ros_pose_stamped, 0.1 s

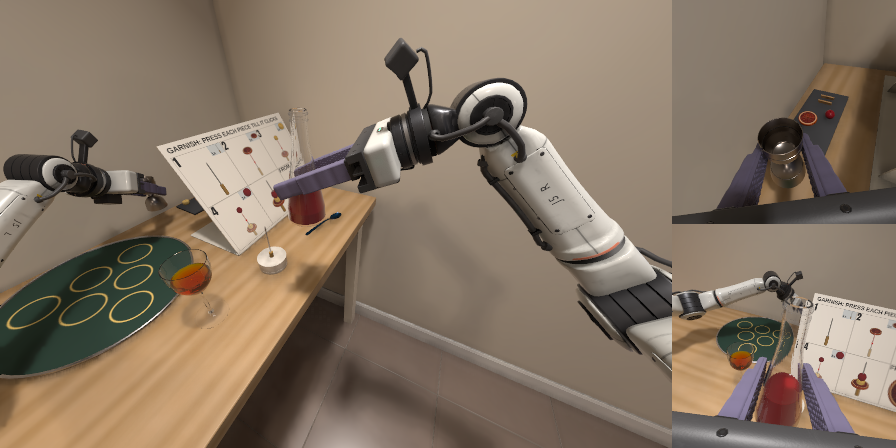R 477 87 262, 19 89 -42, 98 -21 0, 48. L 705 558 111, 81 14 -57, 17 -99 0, 44. Base. Head 3 36. Camera 158 4 419, 80 4 -59, 4 -100 0
right_pose: {position: {x: 0.4772, y: 0.0873, z: 0.2618}, orientation: {x: -0.655, y: -0.530, z: -0.418, w: 0.339}}
right_gripper: {position: 0.0477}
left_pose: {position: {x: 0.7050, y: 0.5582, z: 0.1112}, orientation: {x: -0.884, y: -0.074, z: -0.461, w: 0.039}}
left_gripper: {position: 0.0437}
base: {forward: 0.0000, left: 0.0000, turn_left: 0.000}
head: {pan: 0.045, tilt: 0.637}

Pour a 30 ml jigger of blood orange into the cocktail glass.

right_pose: {position: {x: 0.4769, y: 0.0870, z: 0.2625}, orientation: {x: -0.655, y: -0.531, z: -0.418, w: 0.338}}
right_gripper: {position: 0.0377}
left_pose: {position: {x: 0.6713, y: 0.5260, z: 0.1402}, orientation: {x: -0.885, y: -0.060, z: -0.461, w: 0.027}}
left_gripper: {position: 0.0339}
base: {forward: -0.0002, left: 0.0000, turn_left: 0.000}
